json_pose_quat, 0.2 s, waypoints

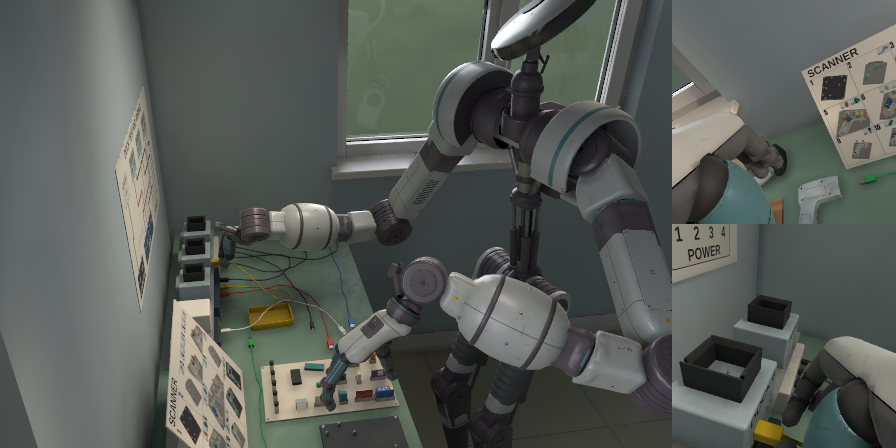R 616 -599 841, 37 -15 -92, -31 -95 3, 6, tips 24 39 133, 27 75 136, 9 56 78. L 605 273 1051, 0 0 -100, -100 0 0, 119, tips 21 13 152, 30 -130 154, 6 -130 154. Base. Camera 1070 1058 1911, -40 -78 -49, -89 46 1
{"right": {"position": [0.616, -0.599, 0.841], "rotation": [0.048, 0.967, -0.150, 0.200], "gripper": 0.006, "thumb": [0.024, 0.039, 0.133], "index": [0.027, 0.075, 0.136], "middle": [0.009, 0.056, 0.078]}, "left": {"position": [0.605, 0.273, 1.051], "rotation": [0.001, 0.707, -0.707, 0.000], "gripper": 0.119, "thumb": [0.021, 0.013, 0.152], "index": [0.030, -0.130, 0.154], "middle": [0.006, -0.130, 0.154]}, "base": [0.000, 0.000, 0.000]}

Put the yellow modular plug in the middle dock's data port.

{"right": {"position": [0.581, -0.581, 0.869], "rotation": [0.032, 0.974, -0.091, 0.205], "gripper": 0.015, "thumb": [0.024, 0.033, 0.133], "index": [0.026, 0.083, 0.135], "middle": [0.009, 0.054, 0.087]}, "left": {"position": [0.604, 0.273, 1.052], "rotation": [0.000, 0.707, -0.707, 0.000]}}
